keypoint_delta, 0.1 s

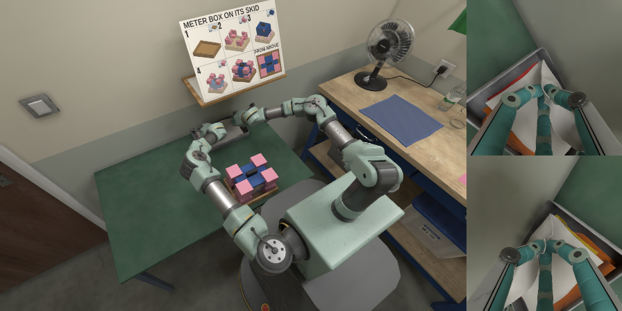R 7 900 913, -37 69 63, 35 73 -59, 0, tips 0 -7 149, 7 6 149, -6 6 148. L -163 903 818, -37 68 63, -35 -73 59, 1, tips 0 7 149, 6 -5 148, -8 -6 149. Base. Camera 993, 0 81 59, 100 0 0

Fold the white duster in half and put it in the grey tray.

R506510490506512491504504495t500513494i487490491m511491492 L505508491506514490503506494t500487493i487509492m515509491 B500500500
